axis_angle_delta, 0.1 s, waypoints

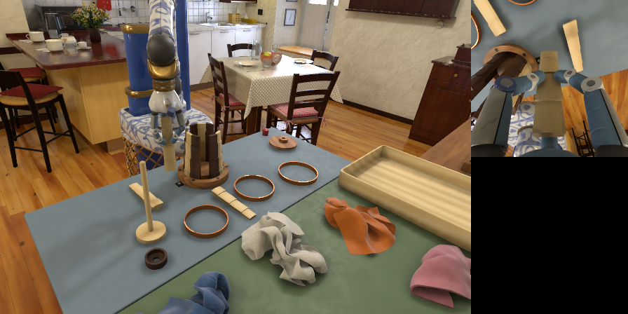R 429 -214 204, 1 -1 -100, -75 -66 0, 16, tips 0 -16 147, 14 8 147, -14 8 148. Base. Camera 1162 -596 598, -65 58 -49, 65 76 4

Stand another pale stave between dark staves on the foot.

position: 2.9 4.1 0.4; rotation: -0.01 0.00 -1.00 6.1; gripper: 0.2; thumb: 0.0 0.3 -0.1; index: -0.8 0.4 -0.2; middle: 1.6 -1.0 -0.9
base: 0.1 0.0 0.0
